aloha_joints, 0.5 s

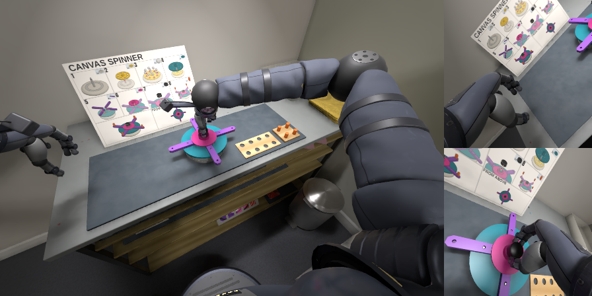R joints 103 32 -106 104 61 -74 88, 583 -106 953, 0 0 -100, 99 -15 0, 28, tips 15 23 124, 24 66 125, 6 67 125, -11 43 56, -22 42 51. L joints 105 70 -90 125 74 -74 50, 488 261 1035, 0 0 -100, -99 12 0, 49, tips 15 -15 125, 24 -79 125, 7 -79 126, -10 -41 66, -21 -39 59. Torso joints 646. Base. Camera 125 -25 1356, 64 -22 -74, -32 -95 0
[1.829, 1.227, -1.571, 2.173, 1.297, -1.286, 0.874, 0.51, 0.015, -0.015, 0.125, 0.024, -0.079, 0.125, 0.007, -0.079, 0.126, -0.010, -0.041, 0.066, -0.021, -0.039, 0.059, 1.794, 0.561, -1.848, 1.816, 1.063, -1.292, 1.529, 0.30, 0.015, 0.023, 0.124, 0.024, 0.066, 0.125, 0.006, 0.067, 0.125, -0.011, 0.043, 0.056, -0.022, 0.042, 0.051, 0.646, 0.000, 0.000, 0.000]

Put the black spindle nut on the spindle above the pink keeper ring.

[1.829, 1.227, -1.571, 2.172, 1.299, -1.285, 0.872, 0.51, 0.015, -0.015, 0.125, 0.024, -0.078, 0.125, 0.006, -0.079, 0.126, -0.010, -0.041, 0.066, -0.021, -0.040, 0.059, 1.785, 0.220, -1.879, 1.411, 1.380, -1.828, 2.373, 0.14, 0.016, 0.042, 0.119, 0.022, 0.058, 0.123, 0.006, 0.059, 0.123, -0.011, 0.043, 0.055, -0.021, 0.041, 0.052, 0.645, 0.000, 0.000, 0.000]
